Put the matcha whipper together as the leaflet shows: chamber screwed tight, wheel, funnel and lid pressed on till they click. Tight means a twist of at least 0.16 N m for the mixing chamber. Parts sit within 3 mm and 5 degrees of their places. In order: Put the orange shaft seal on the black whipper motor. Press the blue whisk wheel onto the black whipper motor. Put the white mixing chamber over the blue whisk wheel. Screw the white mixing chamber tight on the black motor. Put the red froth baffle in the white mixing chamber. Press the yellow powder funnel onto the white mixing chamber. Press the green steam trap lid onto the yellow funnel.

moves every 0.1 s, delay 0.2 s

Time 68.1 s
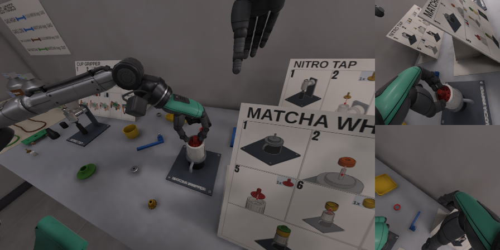C539 R529517327500600500538500593096t515488623i521606624m504606625r487607622l472604602e583510263 L501564314505600498401504486026t515474624i524433626m506433625r490459566l478460559e394530292 E522527

L485470509t500508500i500492500m500491500
L470475516500500501500t500512500i500486500m500486500
L458487522t500515500i500483500m500484500
L452500525501500501500t500517500i500482500m500483500
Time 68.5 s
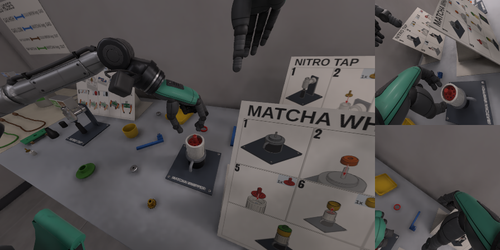C539 R529516327500600500538500593096t515488623i521606624m504606625r487607622l472604602e582509263 L495554317504600498401504486042t515482625i524425626m506425625r490459566l479461559e391527289 E522527

L451508526t500516500i500484500m500484500
L451510527
L451510527500500502500m500495500
L451509527
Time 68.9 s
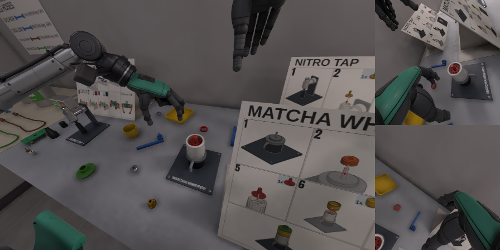C539 R529516327500600500537500593096t515488623i521606624m504606625r487607622l472604602e583509263 L475555328504600499401504486082t515501625i524404626m506405625r490459566l479461559e385531280 E522527

L451509526
L451509526501500502500
L451510526
L452510526
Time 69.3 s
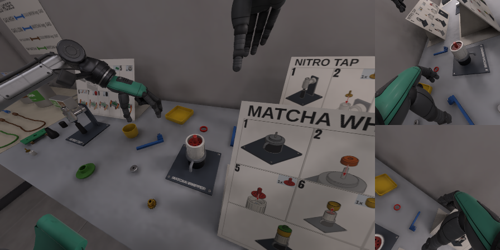C539 R529516327500600500537500593096t515488623i521606624m504606625r487607622l472604602e583509263 L455559339502600499401502486084t515503625i524404626m506404625r490459566l479461559e382533274 E522527

L453514525
L456518524501500502500
L468526517
L482529510
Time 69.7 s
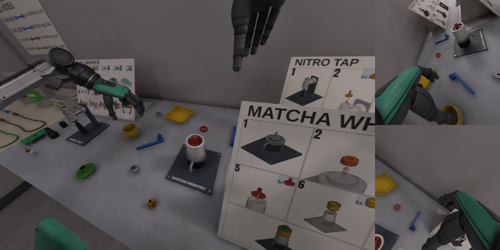C539 R529516327500600501537500593096t515488623i521606624m504606625r487607622l472604602e583509263 L436565350501600500401501486084t515503625i524404626m506404625r490459566l479461559e382533274 E522527

L493520504
L498507501
hold
hold
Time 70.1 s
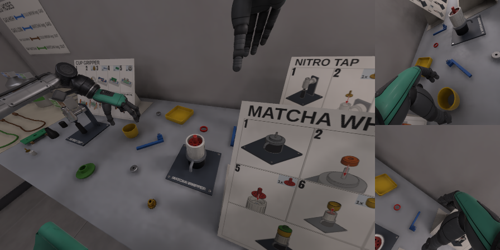C539 R529516327500600500537500593096t515488623i521606624m504606625r487607622l472604602e583509263 L431573353501600500401501486084t515503625i524404626m506404625r490459566l479461559e381533274 E522527

hold
hold
L501509502t500497500i500504500m500505500
L501518503
L501523503t500497500i500504500m500505500
